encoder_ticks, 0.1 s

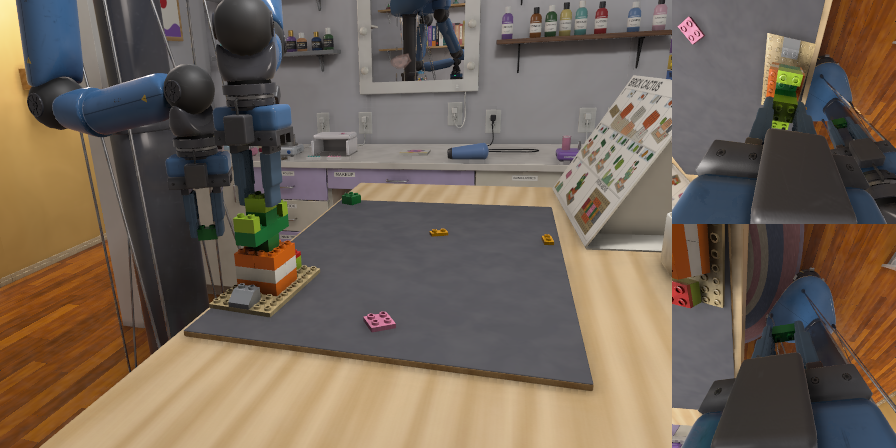R joints -14 -17 116 0 -100 57, 315 -165 71, 0 0 -100, -68 -74 0, 30. L joints -43 35 64 1 -98 -27, 478 -179 150, 0 0 -100, -94 -34 0, 30. Torso joints 833. Base. Camera 1035 -624 321, -65 70 -29, 74 67 -5
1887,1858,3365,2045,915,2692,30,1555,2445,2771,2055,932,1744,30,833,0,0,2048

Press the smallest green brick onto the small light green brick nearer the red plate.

1891,1861,3362,2045,913,2688,0,1557,2448,2750,2057,947,1742,0,832,0,0,2048
